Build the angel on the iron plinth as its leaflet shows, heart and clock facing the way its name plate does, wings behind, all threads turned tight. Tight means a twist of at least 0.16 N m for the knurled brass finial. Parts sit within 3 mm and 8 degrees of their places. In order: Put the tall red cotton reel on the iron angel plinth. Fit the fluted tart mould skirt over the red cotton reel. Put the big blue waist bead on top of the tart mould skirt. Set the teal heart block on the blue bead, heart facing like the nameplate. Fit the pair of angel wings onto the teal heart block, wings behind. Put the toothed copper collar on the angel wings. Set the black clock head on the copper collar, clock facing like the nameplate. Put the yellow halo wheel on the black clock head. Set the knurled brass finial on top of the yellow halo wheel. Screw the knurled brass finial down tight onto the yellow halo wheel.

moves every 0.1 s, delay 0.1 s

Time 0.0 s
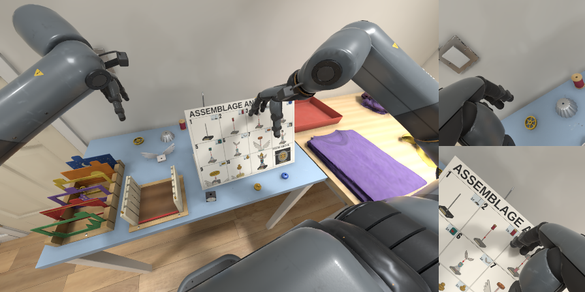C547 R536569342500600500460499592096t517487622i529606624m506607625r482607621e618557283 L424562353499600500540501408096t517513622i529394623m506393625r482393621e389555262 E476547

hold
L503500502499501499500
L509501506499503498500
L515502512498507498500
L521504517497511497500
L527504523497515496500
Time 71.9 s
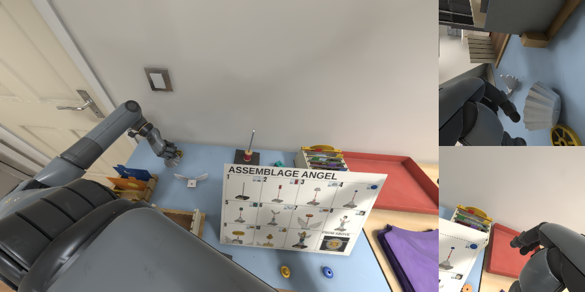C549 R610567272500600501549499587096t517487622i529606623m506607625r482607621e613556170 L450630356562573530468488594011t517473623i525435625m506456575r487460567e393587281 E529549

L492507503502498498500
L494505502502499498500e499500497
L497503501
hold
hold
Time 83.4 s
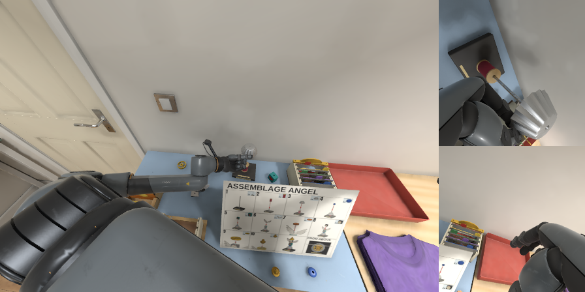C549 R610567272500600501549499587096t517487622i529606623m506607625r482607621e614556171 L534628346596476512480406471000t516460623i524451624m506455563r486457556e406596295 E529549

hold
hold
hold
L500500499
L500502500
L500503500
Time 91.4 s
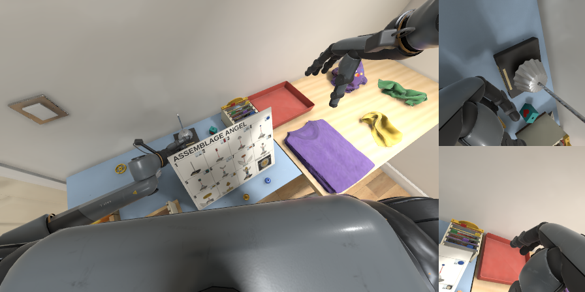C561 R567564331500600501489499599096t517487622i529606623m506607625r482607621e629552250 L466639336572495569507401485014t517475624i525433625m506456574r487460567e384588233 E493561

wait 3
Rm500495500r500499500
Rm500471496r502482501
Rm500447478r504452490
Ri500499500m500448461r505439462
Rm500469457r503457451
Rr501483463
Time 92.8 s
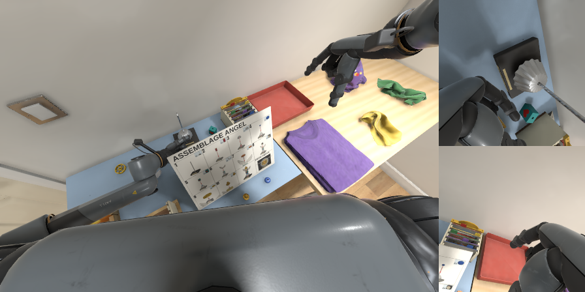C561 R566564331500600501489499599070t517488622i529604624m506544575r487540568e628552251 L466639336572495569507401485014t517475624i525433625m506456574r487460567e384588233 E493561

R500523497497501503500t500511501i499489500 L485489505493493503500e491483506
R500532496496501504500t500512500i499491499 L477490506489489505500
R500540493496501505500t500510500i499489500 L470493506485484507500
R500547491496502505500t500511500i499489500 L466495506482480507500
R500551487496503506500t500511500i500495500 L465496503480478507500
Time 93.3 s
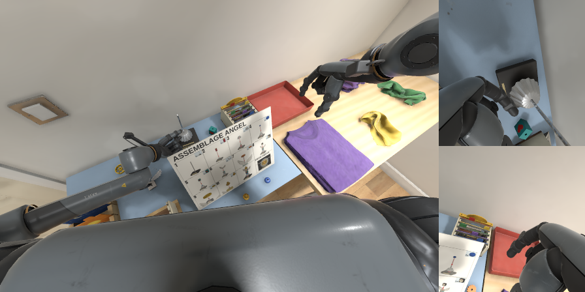C561 R566578329493600495490505599042t517504624i527583625m506544575r487540567e628560245 L456635338559512580515401503027t516484624i526424625m506456574r487460567e378577238 E493561

R499552485496503507500t500509500i500497500 L467496499479477506500
R499552483497503507500i499491499m500500499r500500499 L469495495479475505500e498490515
R498551481498503506500t500497500i500499500m500500501r500500501 L472494494479475504500e500495515
R497552479498503506500t500501500i500501500m500500501r500500501 L475492492479474502500
R496551478499503506500 L478490490480474501500
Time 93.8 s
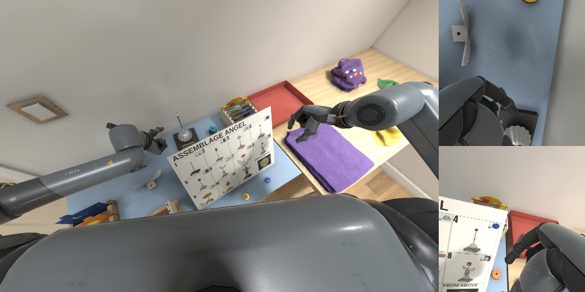C561 R565605321481598489494510599027t517515624i526572625m506544574r487540566e622573227 L437634337520548585514413546028t517484624i526424625m506456574r487460567e376569246 E493561

R497550477500503506500 L481488488481473500500
R497549476500503506500 L484485487481473499500
R497550474501503506500 L487481486481473497500
R497548474502503505500e484494471 L489479485481473496500
R498545475502503503500e499481485 L491476484482473496500
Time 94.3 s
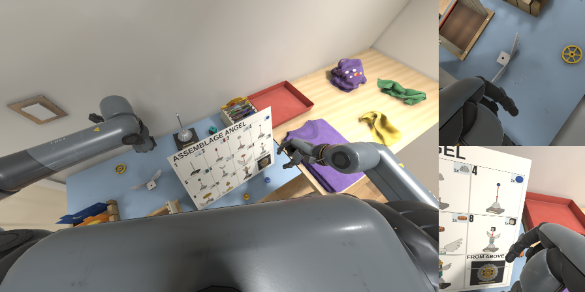C561 R563633308469595490499510600027t517516624i526576625m506544575r487540567e612577207 L425628329483576563483435574028t517484624i526424625m506456574r487460567e376565253 E493561

R498542476502503503500e510474497 L493474483482472495500
R498536479502503502500e512478505 L496472483483472494500
R498529483501502502500e511486508 L497471482483472492500
R498520488501502501500e507493507 L498469480484472491500
R498513492 L500469479485473490500
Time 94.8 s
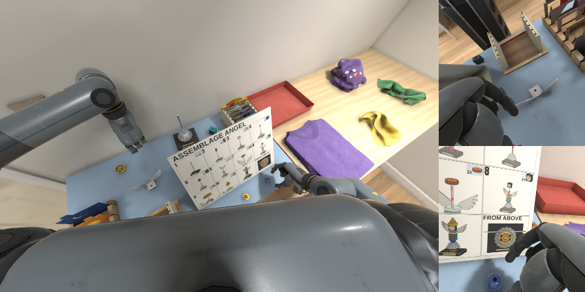C561 R561654296463593495503507600027t517516624i526576625m506544575r487540567e614567205 L421614318469592523440463571028t517484624i526424625m506456574r487460567e375559254 E493561

R498507495 L502470477487473489500
R500502498500500501500 L504472476488473488500
L505477477491476489500
R500500500500500500500 L505481480493479490500
L504486484496484492500
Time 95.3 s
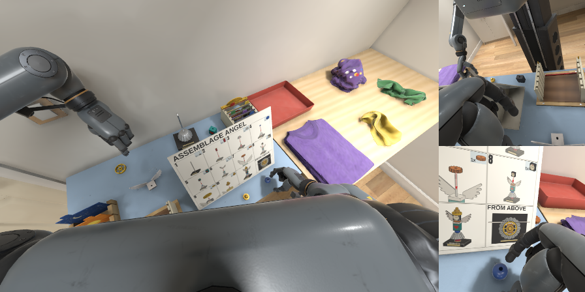C561 R561657294462593496504506600027t517516624i526576625m506544575r487540567e616566206 L423600304485598490409490540028t517484624i526424625m506456574r487460567e373545243 E493561

L502491488498489494500
L497497492498497497500
L491503496499504500500
R500500501 L483510496499510502500
L476516494499514503500
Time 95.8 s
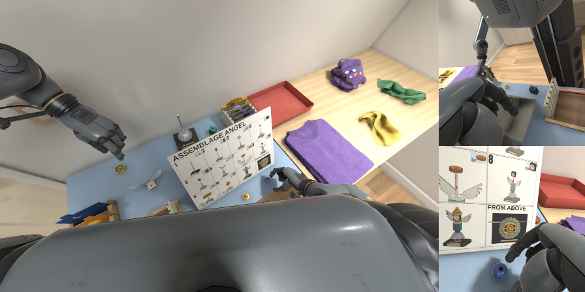C561 R561657294463593496504506600027t517516624i526576625m506544575r487540567e615567206 L423596298494598483404499527028t517484624i526424625m506456574r487460567e374532236 E493561

L469522490499519503500
L464526487500523503500
L460529485500525504500e499506499
L457529484500527504500e500504500
L455529484500529504500
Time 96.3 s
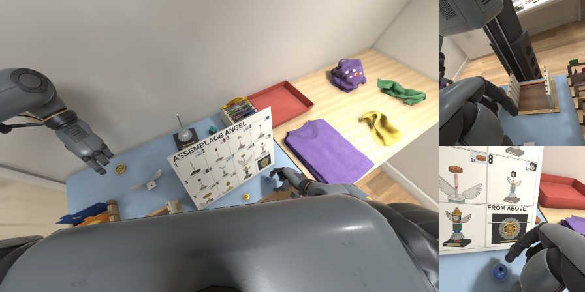C561 R561657294463593496504506600027t517516624i526576625m506544575r487540567e615567206 L406608292484598486420496560028t517484624i526424625m506456574r487460567e373538236 E493561

L455528483499531503500
L456526483499533503500
L458523485500533503500
L461520486500533503500
L465517488499533503500
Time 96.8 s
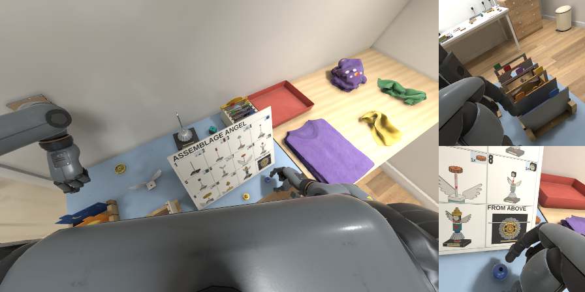C561 R561657294463593496504506600027t517516624i526576625m506544575r487540567e615567205 L382622285476597497466494594028t517484624i526424625m506456574r487460567e374538233 E493561

L468514490499533503500
L471513491500533503500
L475511492500533503500
L477509494500533503500
L480507495500533503500
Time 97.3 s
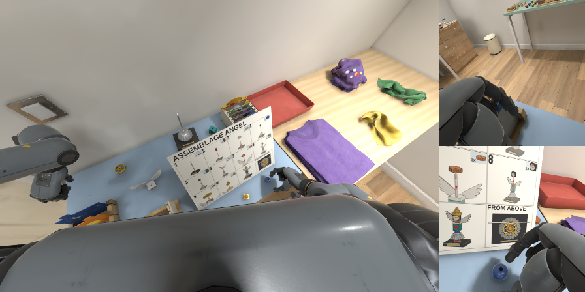C561 R561657294463593496504506600027t517516624i526576625m506544575r487540567e615567205 L365630280474596511525496597028t517484624i526424625m506456574r487460567e376529231 E493561

L482505496500533502500
L484504497500533502500
L486503497500533502500
L489502497500533501500
L490501498500533501500
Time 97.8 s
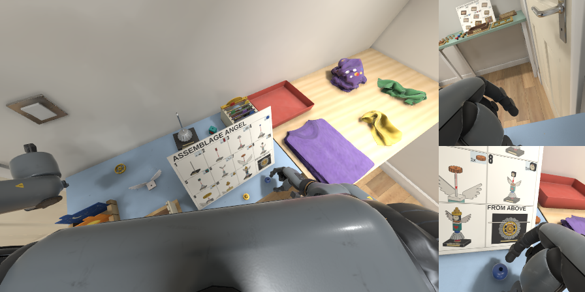C561 R561657294463593496504506600027t517516624i526576625m506544575r487540567e615567205 L356633278481595523576499565028t517484624i526424625m506456574r487460567e382514234 E493561

L492500498500533501500
L494499497500533501500
L496498497500533500500
L497497497500532500500
L498496496499532500500
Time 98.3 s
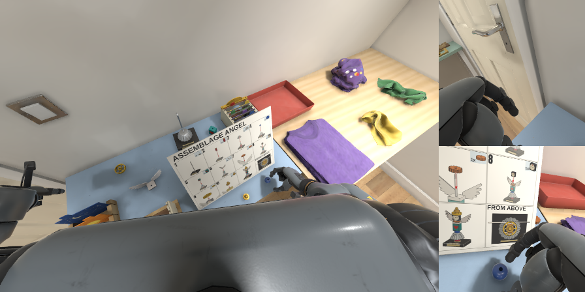C561 R561657294463593496504506600027t517516624i526576625m506544575r487540567e615567205 L353633278497595530600500510028t517484624i526424625m506456574r487460567e387506236 E493561

L500495496499532500500
L501494496499530500500
L502493497499528500500
L502491497498528500500
L504490496498529501500
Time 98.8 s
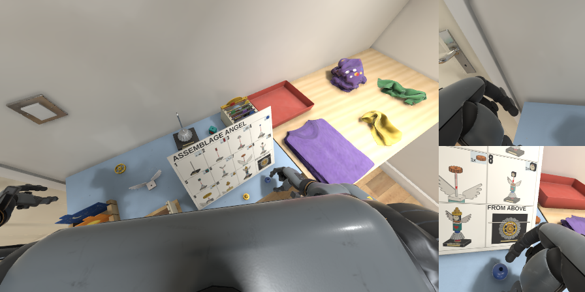C561 R561657294463593496504506600027t517516624i526576625m506544575r487540567e615567206 L354630276512596526589501454028t517484624i526424625m506456574r487460567e388504228 E493561

L505488495498530502500
L508485495498531502500
L511484494497532502500
L513483492497531503500
L513484491498527503500
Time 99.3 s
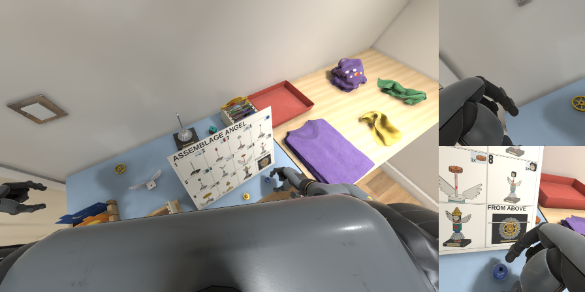C561 R561657294463593496504506600027t517516624i526576625m506544575r487540567e615567205 L358623272520597512551501414028t517484624i526424625m506456574r487460567e392500230 E493561

L512485491498522503500
L510488493499517502500
L507491495499512501500
L504495497500508501500
hold
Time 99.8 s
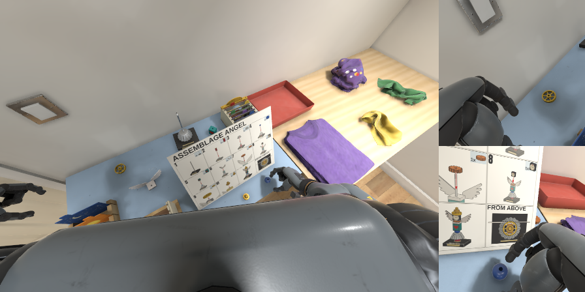C561 R561657294463593496504506600027t517516624i526576625m506544575r487540567e615567206 L363616267518598503515500401028t517484624i526424625m506456574r487460567e396495233 E493561

hold
L500500500
hold
hold
R499504503e501504506
R498509505e503506508
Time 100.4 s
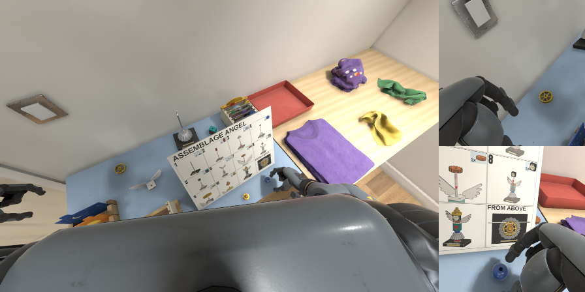C561 R561657294463593496504506600027t517516624i526576625m506544575r487540567e615567205 L364616267517598502512500401028t517484624i526424625m506456574r487460567e397495232 E493561

R496512508e503511512 L500500500
R495513511e504513515
R496513510e504511515
R497512507e501510511
R498510503e499508506
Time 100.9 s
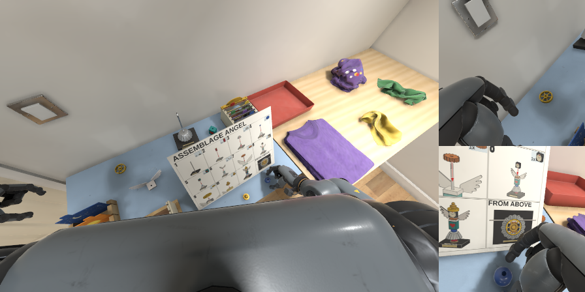C561 R559663299463593496504506600027t517516624i526576625m506544575r487540567e617572212 L364616267517598502512500401028t517484624i526424625m506456574r487460567e397495232 E493561

R499508501
hold
R500502500
hold
Ri500502500
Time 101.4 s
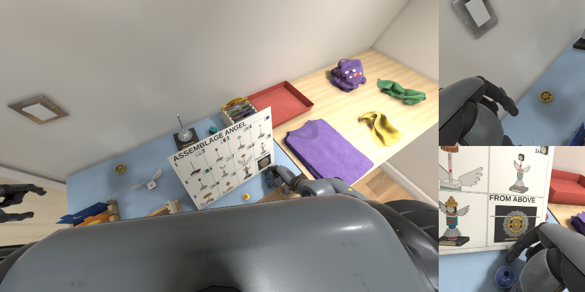C561 R559667300462593497504505600027t517516624i526575625m506544575r487540567e617575214 L364616267517598503512500401028t517484624i526424625m506456574r487460567e396495233 E493561

R500502499
Rt499501499
hold
R500500499i500502501
R501499498i500503501
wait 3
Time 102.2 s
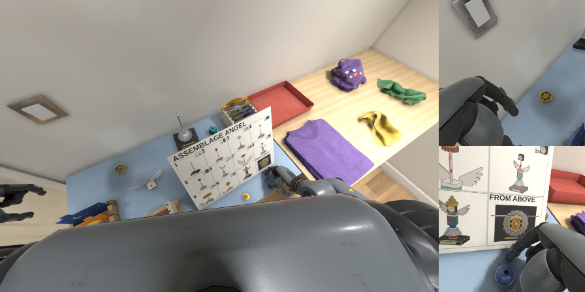C561 R559666299463593496504506600027t516517623i526577625m506544575r487540567e617574214 L364616267517598503512500401028t517484624i526424625m506456574r487460567e396495232 E493561

Rt500504501i499495500
Ri499494500
Rt500504500i499494499
Rt500505500i499493500
hold
Rt500504500i499495500
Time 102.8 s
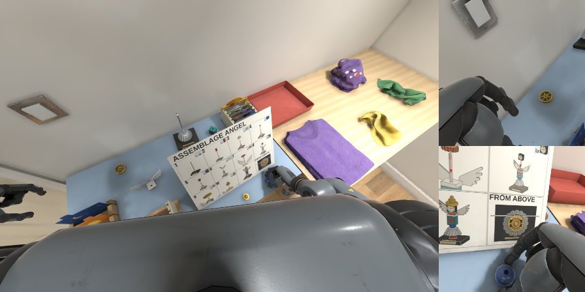C561 R559666299463593496504506600017t516523624i526569625m506544575r487540567e617574214 L364616267517598502512500401028t517484624i526424625m506456574r487460567e396495232 E493561

Rt500504500i499493500
Rt500505500i499493500
Rt501501499i500497499r500500499
R500500499t501506499i499495498m500500498r500500498
Rt501510498i499492497m500500497r500500497
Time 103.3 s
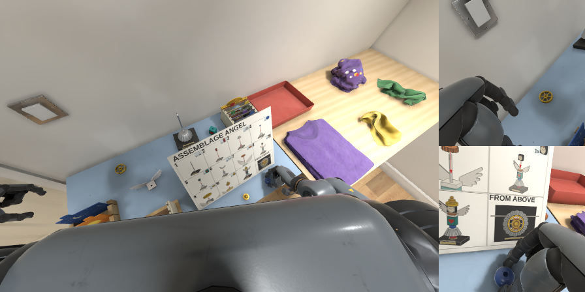C561 R559666299463593496504506600013t516525624i525564625m506544575r487540567e617574214 L364616267517598502512500401028t517484624i526424625m506456574r487460567e396495232 E493561

Rt501506498i500495498m500500497r500500497
Rt501504499m500500497r500500497
Ri500496499m500500497r500500497
Rm500500497
Rm500500497r500501498
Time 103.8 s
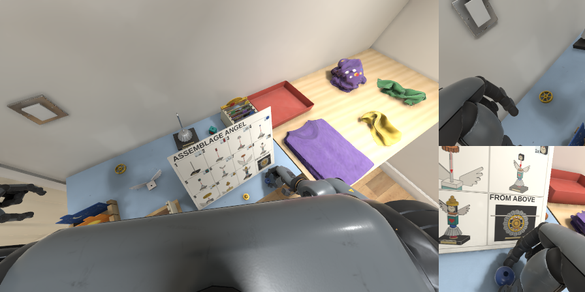C561 R559666299463593496504506600012t516526623i525564625m506544570r487540562e617574214 L364616267517598502512500401028t517484624i526424625m506456574r487460567e396495232 E493561

hold
R500496501
R500488501
R501479503
R501471507500501500500
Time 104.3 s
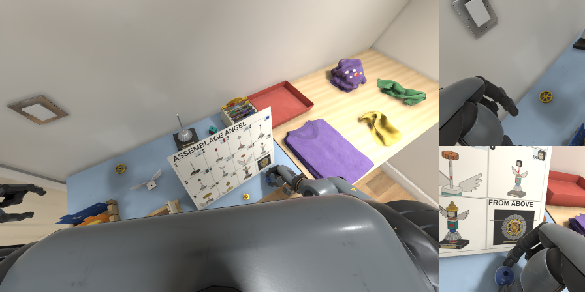C561 R559663299463593496504506600012t516526623i525564625m506544568r487541561e617573213 L364616267517598502512500401028t517484624i526424625m506456574r487460567e396495232 E493561

R501463513500502500500
R500457518500503500500e502492498
R499452523500503500500e502496501
R498452526500504500500t502505499i500494498r500500499
R495451529500505500500t502507499m500500499
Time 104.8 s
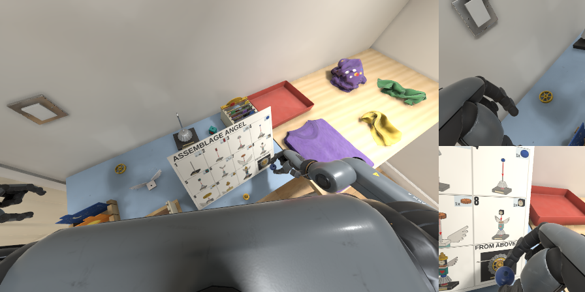C561 R559641308463593498509506599012t516526623i525564625m506544568r487541560e619568213 L364616267517598503512500401028t517484624i526424625m506456574r487460567e397495233 E493561

R493453530500505500500t502508499i500493498m500500497r500501498
R490454530500505500500t501509498i499492498r500501498
R486454529500506500500t501510498i499491497r500501498
R482455529500506500500i499490497m500501498r500501498
R478457528501506500500
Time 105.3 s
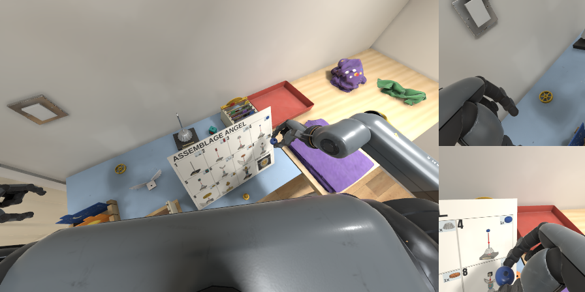C561 R553615324463593501519506598011t516527623i525564625m506544565r487542558e623572227 L364616267517598502512500401028t517484624i526424625m506456574r487460567e396495232 E493561

R473460527501506500500
R469463525500507501500e498497570
R466468522500507500500e490504570
R462474519500506500500e480510570
R458478518501506500500e471512570
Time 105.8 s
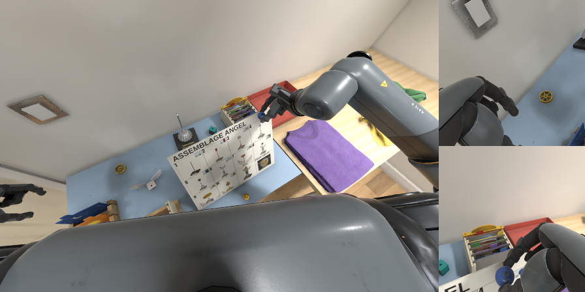C561 R538596337463593506532506595011t516526623i525564625m506545564r486543557e623572261 L364616267517598502512500401028t517484624i526424625m506456574r487460567e396495232 E493561

R452484516501507500500e460512570
R446490514501508500500e452509568
R444498512500507500500e452497561
R444504510500507500500e453484554
R445510508501508500500e452479547
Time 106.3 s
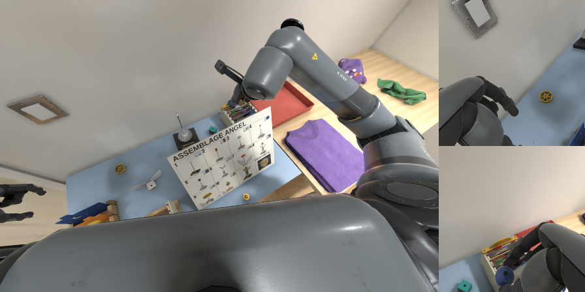C561 R511592345464593511544507589011t516526623i525564625m506545564r486543557e602576298 L364616267517598502512500401028t517484624i526424625m506456574r487460567e397495232 E493561

R447514507501508500500e450478540
R448518507501508500500e448480533
R449520507500508500500e447479527
R451521507500508500500e447477522 Le500500504
R456520506501508500500e450477516
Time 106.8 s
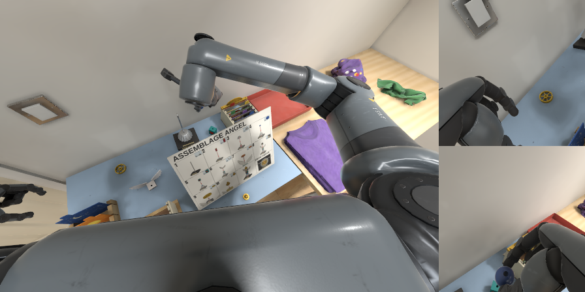C561 R482601349467593517558506581011t516526623i525564625m506545564r486543557e575565318 L364616267517598502512500401028t517484624i526424625m506456574r487460567e397495232 E493561

R463518506501507500500t503510498e455480510
R470514504500506500500e462484505
R479509502500504501500e473489502
R487506502500503501500e484492501
R494503501t502508498i499492498e492497500
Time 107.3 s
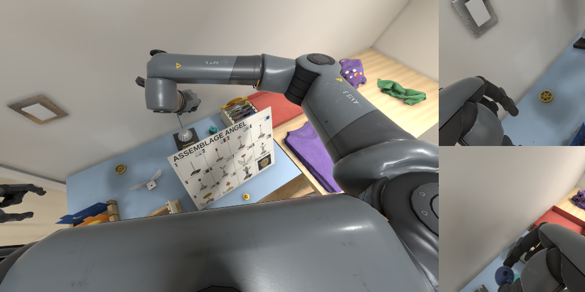C561 R466609352469593521567505574011t516526623i525564625m506545564r486543557e552555324 L364616267517598502512500401028t517484624i526424625m506456574r487460567e397495233 E493561

Rt502505499i500495499
Rt502504499i500496499m500499502r500499501
Rm500499503r500499502
Rt501504499r500499503
Rm500500502
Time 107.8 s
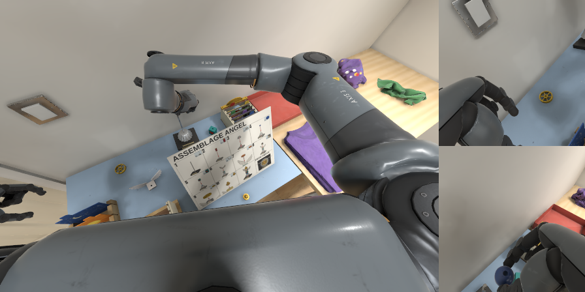C561 R465609352469593521567506574012t517526623i525564625m506544566r487542558e550554323 L364616267517598502512500401028t517484624i526424625m506456574r487460567e397495233 E493561

R499500500
R496500501501500500500
R492500502501500501500
R489501502501500501500
R488502502501500501500
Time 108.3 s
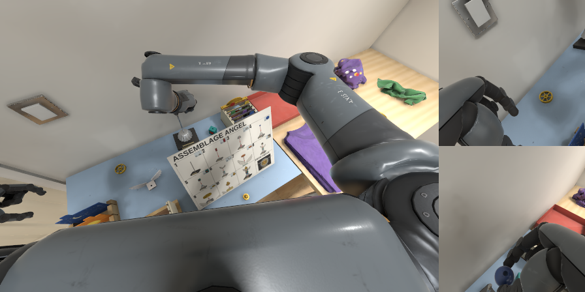C561 R462609353468592522567506574012t517526623i525564625m506544567r487542560e548555323 L364616267517598502512500401028t517484624i526424625m506456574r487460567e397495233 E493561

R491503502501500501500
R495505501
R498507500
R499507500
R500504500
